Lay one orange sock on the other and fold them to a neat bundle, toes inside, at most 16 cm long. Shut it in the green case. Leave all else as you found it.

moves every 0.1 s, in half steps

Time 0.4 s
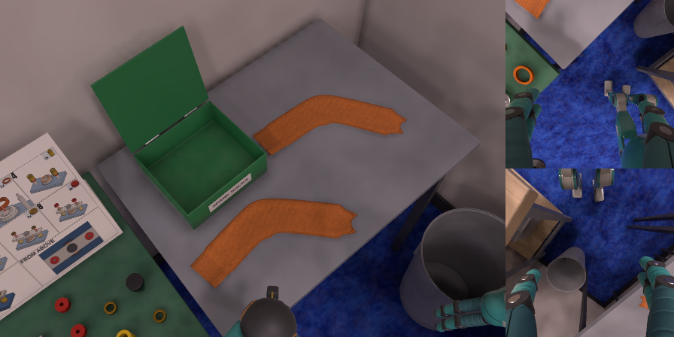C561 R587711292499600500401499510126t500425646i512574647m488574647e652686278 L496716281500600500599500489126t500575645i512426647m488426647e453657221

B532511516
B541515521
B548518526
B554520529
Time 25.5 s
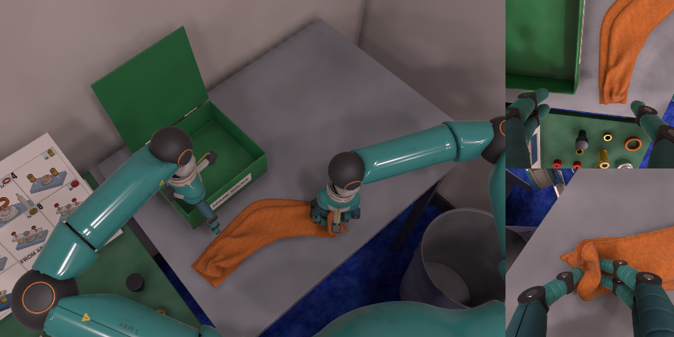C561 R532756360497600501401497513017t500483645i512518646m488518646e608695371 L457726356500600497568497427109t500564645i512438647m488437647e414672295

R496508501t500505500i500497501m500496501 L469486589504526499500i500499500e521498552
R496508501t500505500i500497501 L468496591504528501500
R496508501t500505500i500497501m500497501 L469500587504528501500
R496508501t500505500i500497501m500496501 L474500580504526499500
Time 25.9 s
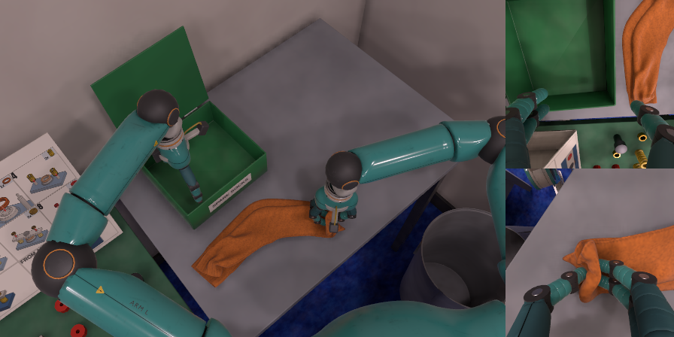C561 R531756360497600501401497513007t500489645i512513646m488513646e606695371 L450725375500600499552499415110t500564646i512437647m488437647e419672306

R496508501t500505500i500497501m500496501 L480502561502520500500
R496508501t500505500i500497501m500496501 L485502542502514502500
R496508501t500506500i500497501m500496501 L493502521
R496510501t500501499i500496500m500495500 L497500506
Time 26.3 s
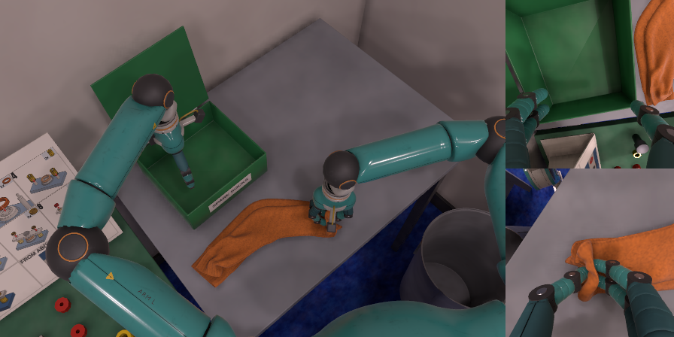C561 R530756360497600501401497513002t500491647i512510647m488509647e605695371 L447725383500600500544500410110t500564646i512437647m488437647e422673313

Rt500501499i500496500m500494500
R498510500i500495500m500499499 L500500502
hold
R500508500i500495500
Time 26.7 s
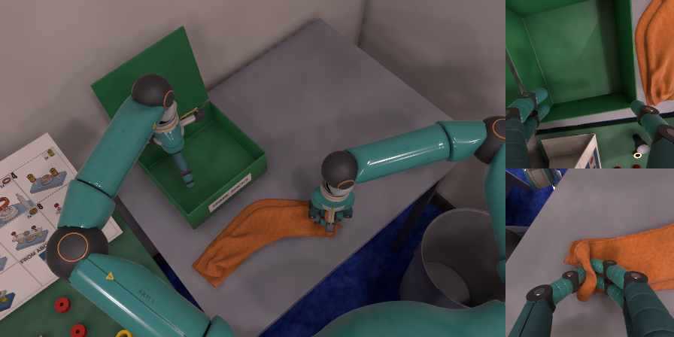C561 R529756360497600501401497513002t500488647i512507647m488508646e604695371 L447725383500600500544500410110t500564646i512437647m488437647e422673313

R490496501500496500500t500509496i500496498m500495498
R476482503500490500500t500521489i500486493m500485494
R462464505500486500500t500532480i500478487m500476488
R454452506500484500500t500533477i500475485m500475486
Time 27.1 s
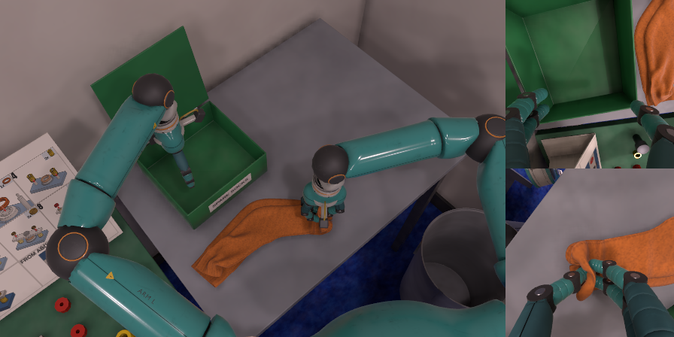C561 R525752361497600500400497506000t500491646i512506646m488506646e600693371 L447725383500600500544500410110t500564646i512437647m488437647e422673313

R454450506500482498500t500533478
R454452506500482500500
R452454506500482500500
R448460503502480500500
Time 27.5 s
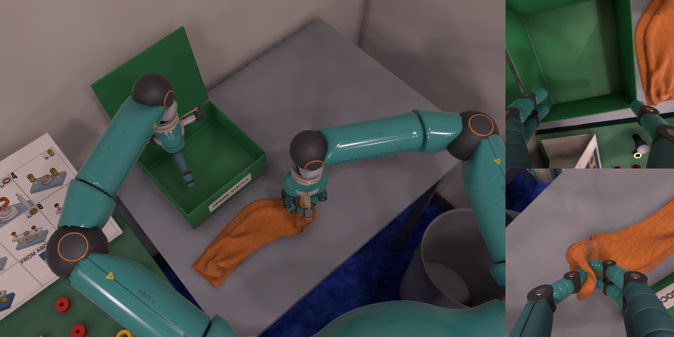C561 R513740362498600499400498490000t500491645i512506646m488506646e590688370 L447725383500600500544500410110t500564646i512437647m488437647e422673313

R443476497502478500500e444482487
R443492493500478500500e442488485
R446510489500480500500
R448522487502482502500 L500500500
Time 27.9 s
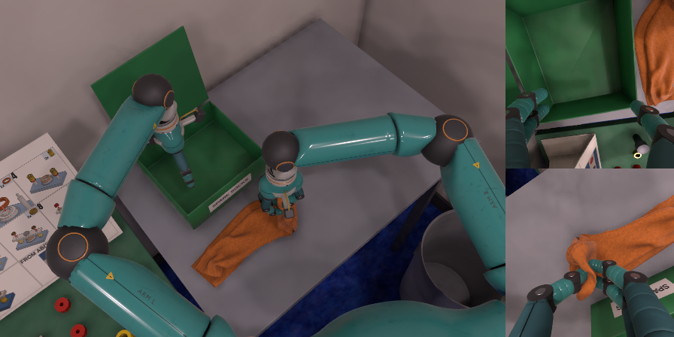C561 R501740360498600499403498474000t500491645i512506646m488506645e577686367 L447725383500600500545500410110t500564646i512437647m488437647e422673313

R452530484502482500500
R455534484500482500500
R455536484500484500500
R458536485500484500500
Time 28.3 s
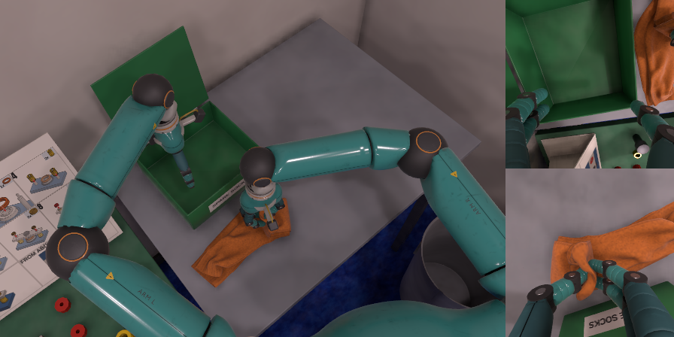C561 R491747356498600499407498462000t500492645i512506646m488506645e567690363 L447725383500600500544500410110t500564646i512437647m488437647e422673313

R462530487500486502500
R470524488500488502500
R485512494
R496504499
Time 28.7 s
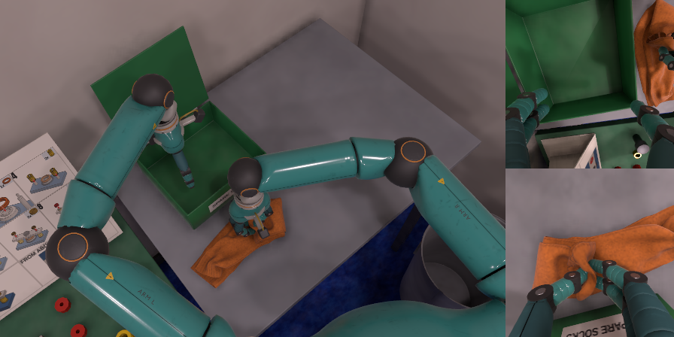C561 R485751354498600499410497456000t500492645i512506646m488506645e561693360 L447725383500600500544500410110t500564646i512437647m488437647e422673313

hold
R500500500
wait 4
Rt500531479i500476486
Rt500524485i500483490m500484491
Rt500503495i500502497m500502498
Rt500483500i500519500m500519501
Rt500479501i500522501m500522502
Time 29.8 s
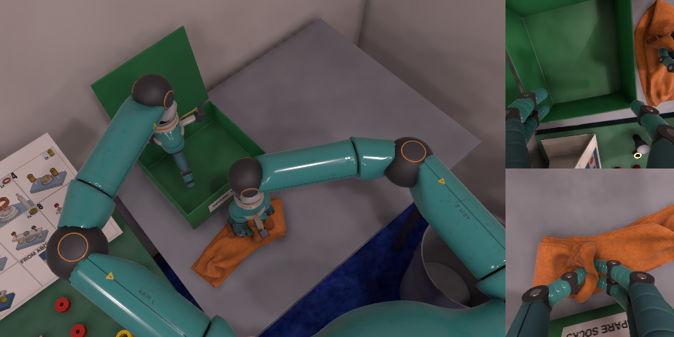C561 R485751354497600499410497456003t500489643i512510645m488510645e561693360 L447725383500600500545500410110t500564646i512437647m488437647e422673313

Rt500477502i500522502m500522502
Rt500489501i500510501m500511501
Rt500497500i500503500m500503500
Rt500501500
Rt500502500i500499500
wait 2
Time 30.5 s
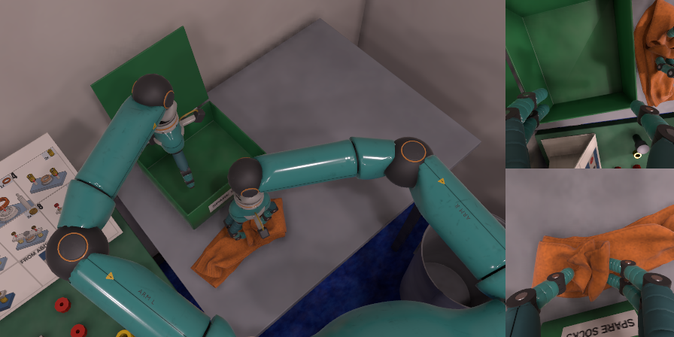C561 R485751354497600499410497456040t500471645i512528646m488528647e561693360 L447725383500600500544500410110t500564646i512437647m488437647e422673313

hold
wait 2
R500484500
R498464498
R486452488500492500500
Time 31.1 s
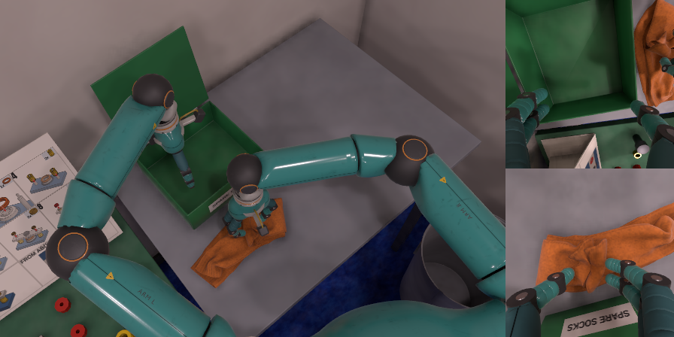C561 R485746354497600499411497455040t500471645i512528646m488528647e561692360 L447725383500600500544500410110t500564646i512437647m488437647e422673313

R470452474500484500500e469468478
R452472456502476498500e449474462
R438496442502468498500
R433510434500464500500
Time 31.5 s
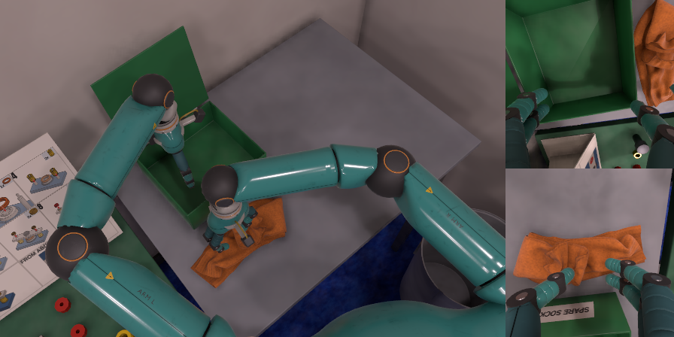C561 R474742343499600499422498438040t500471645i512528646m488528647e551687352 L447725383500600500545500410110t500564646i512437647m488437647e422673313

R433510436500466500500
R445508449500472500500
R461506463500480502500
R479504481500488502500
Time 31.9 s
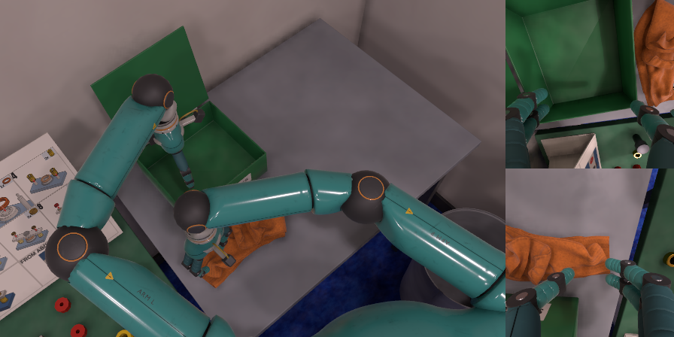C561 R463744332498600498435497424040t500471645i512528646m488528647e539689341 L447725383500600500545500410110t500564646i512437647m488437647e422673313

hold
hold
R500518500500498500500
R502538500500496500500
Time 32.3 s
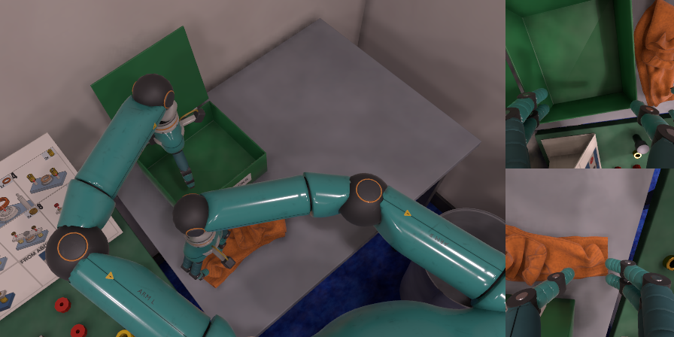C561 R463745332498600498436497423040t500471645i512528646m488528647e538690340 L447725383500600500544500410110t500564646i512437647m488437647e422673313

R504548501500496500500
R504548501500496500500
R502542500e500516502
R500532500
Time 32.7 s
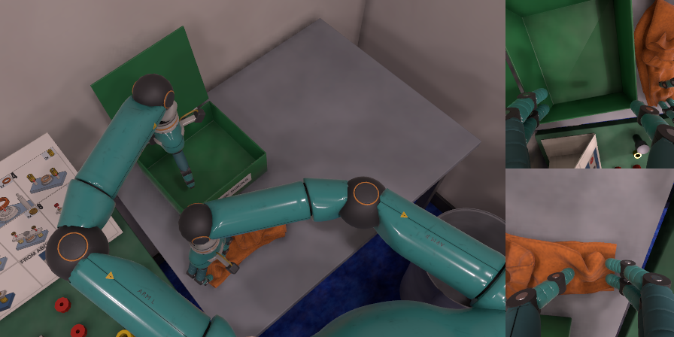C561 R464756332499600498438498422040t500471645i512528646m488528647e539695341 L447725383500600500544500410110t500564646i512437647m488437647e422673313

R500518500
hold
hold
hold
R503508504t500504500i500495500m500496500
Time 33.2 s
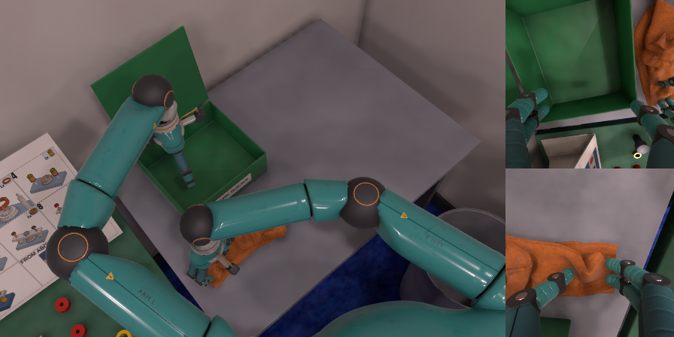C561 R464756332498600498438497422040t500471645i512528646m488528646e539696341 L447725383500600500545500410110t500564646i512437647m488437647e422673313

R503508506
R505508505t500504500
R505508505t500504500i500495500m500496500
R505508505t500504500i500495500
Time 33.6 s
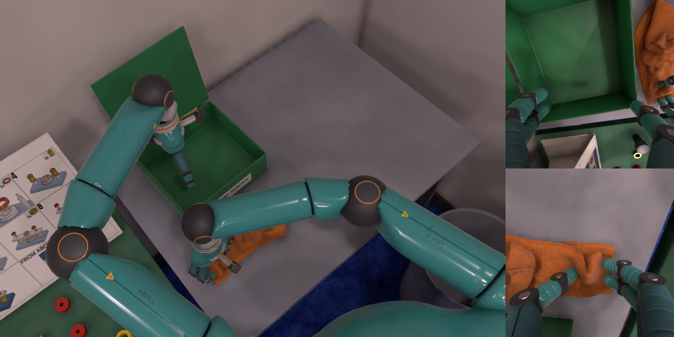C561 R464756333498600498438497422031t500476645i512523646m488524646e539696342 L447725383500600500545500410110t500564646i512437647m488437647e422673313

R505508505t500504501m500497501
R505506505t500503501i500495500m500497501
R505506505t500504501i500495500m500497501
R505508505t500504500i500495500m500496500
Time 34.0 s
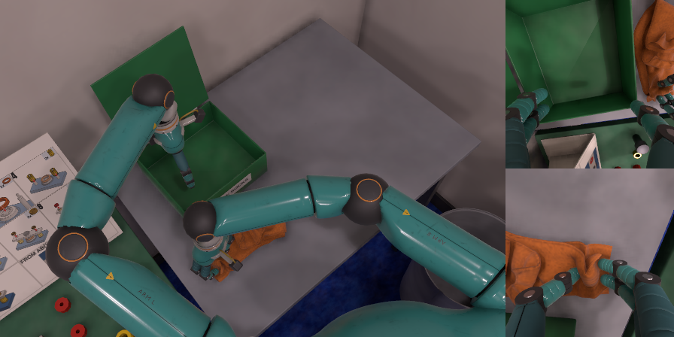C561 R465756334498600498438497422021t500481645i512518647m488521646e540696343 L447725383500600500544500410110t500564646i512437647m488437647e422673313

R505508505t500504500i500495500m500496500
R504508503t500504500i500495500m500496500
R504508503t500504501i500495500m500496501
R505508505t500504501i500495500
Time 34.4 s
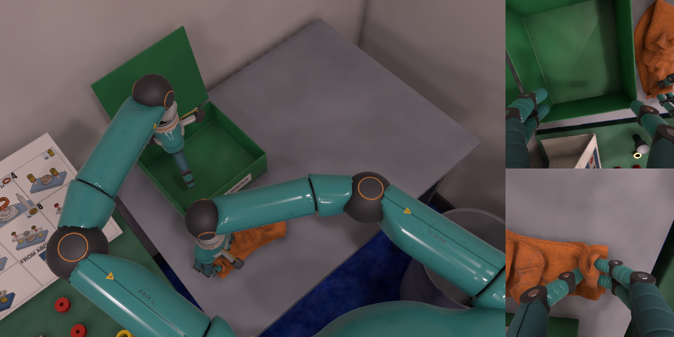C561 R466756335498600498438497422012t500485645i512513647m488517646e541696344 L447725383500600500544500410110t500564646i512437647m488437647e422673313

R505508505t500504501i500494500m500496501
R505508505t500505500i500494499m500496500
R505508505t500505500i500493499m500495500
Rt500505500i500493499m500495500
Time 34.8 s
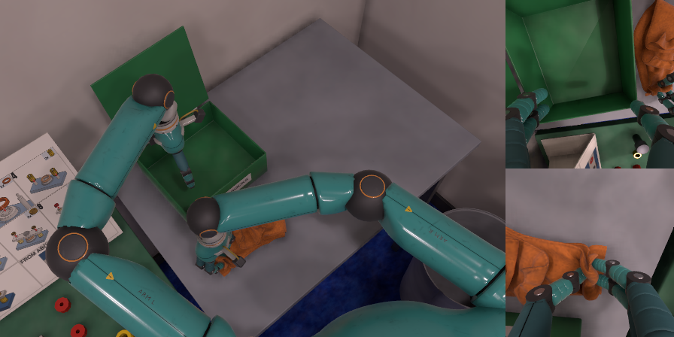C561 R467756336498600498438497422005t500489646i512511648m488513646e542696345 L447725383500600500544500410110t500564646i512437647m488437647e422673313

Rt500500499i500497499m500495500
Rm500494500
R503506504t500500499m500494499
R508492511500504500500i500496499m500499500
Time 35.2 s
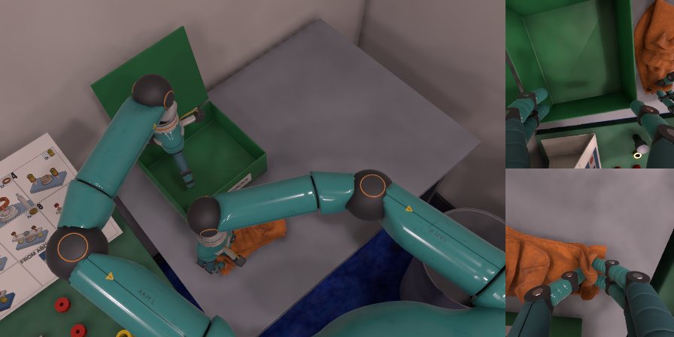C561 R467756337498600498438497422005t500488646i512510648m488509647e542696345 L447725383500600500545500410110t500564646i512437647m488437647e422673313

R514474518500508500500t500514494i500487495m500491496
R519452522500512500500t500526486i500478489m500482490
R521440525500514500500t500533478i500472484m500475485
R522438527500514500500t500532479m500476486
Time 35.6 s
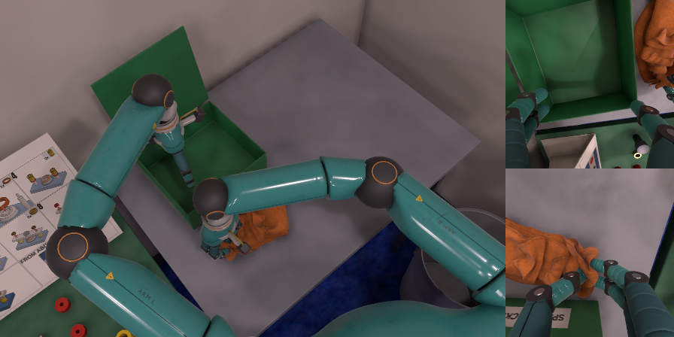C561 R471745342498600499431497428000t500491645i512508647m488508646e546691349 L447725383500600500544500410110t500564646i512437647m488437647e422673313

R524442529500514498500
R530452532500518498500e531466518
R539466535498520500500
R543492535498520500500t500530480m500477487
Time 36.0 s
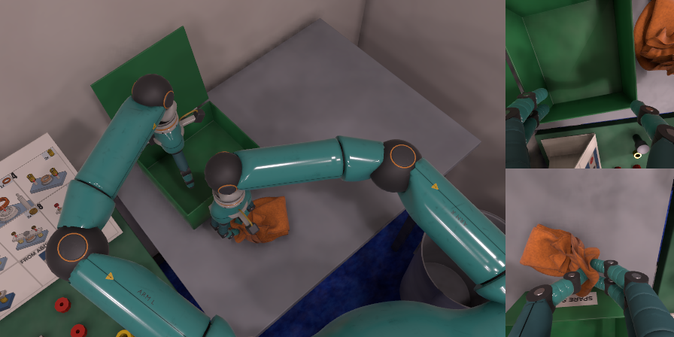C561 R478736349497600498422497438000t500492644i512508647m488508645e553685353 L447725383500600500545500410110t500564646i512437647m488437647e422673313

R545514534500520500500
R544532530500520500500
R540538525500518500500
R533536520500514498500
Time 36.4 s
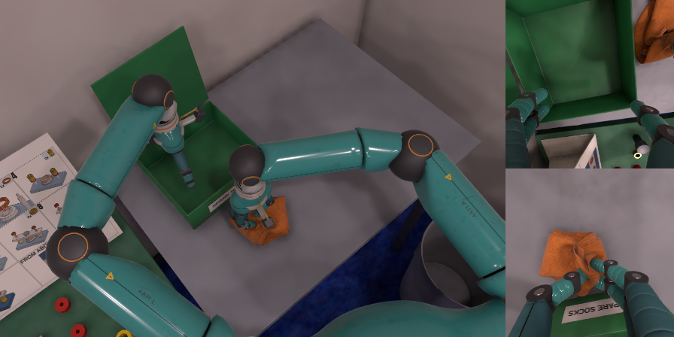C561 R487743356497600499414497450000t500492644i512508647m488507645e562688360 L447725383500600500544500410110t500564646i512437647m488437647e422673313

R526528517500510498500
R515516510500506500500
R504506503
hold
hold
